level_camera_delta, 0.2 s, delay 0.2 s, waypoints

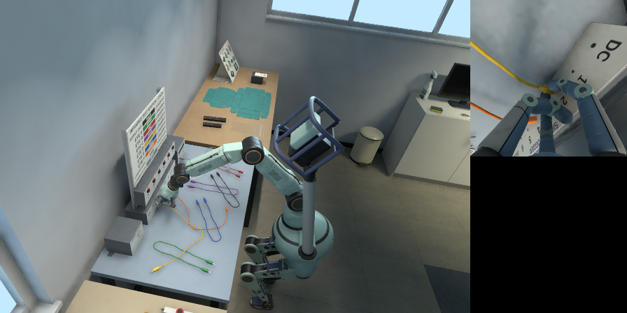R -265 1195 1107, -43 90 6, -89 -44 14, 17, tips 0 26 105, 12 0 143, -11 0 142. Base. Camera 1236, 6 61 79, 100 -10 0

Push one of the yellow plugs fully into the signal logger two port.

R501500501501500500485t500500500i489502496m511502496 B500500500
